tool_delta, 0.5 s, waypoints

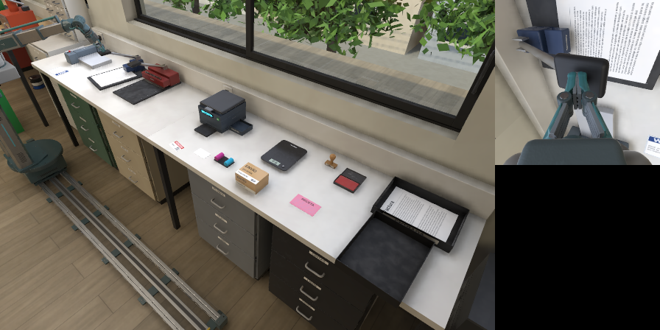R -1051 870 2274, 32 91 27, -69 42 -59, 0. Base. Camera 1101, 0 66 75, 100 1 0

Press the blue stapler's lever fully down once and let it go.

R500562579 B500500500
